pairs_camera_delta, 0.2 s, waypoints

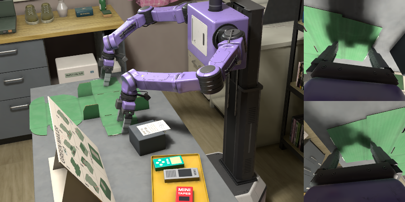R -249 -112 2162, -20 90 39, 26 43 -86, 94. L -125 100 1752, -21 89 41, 26 46 -85, 94. Base. Camera 923, -5 -88 -47

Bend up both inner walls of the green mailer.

R: position x=+2 y=-17 z=-20 rotation rx=+3.1 ry=-0.5 rz=+0.7 | L: position x=-3 y=-25 z=-3 rotation rx=-3.5 ry=+0.5 rz=-0.5 | base forward=+0 left=+0 turn_left=+0.0
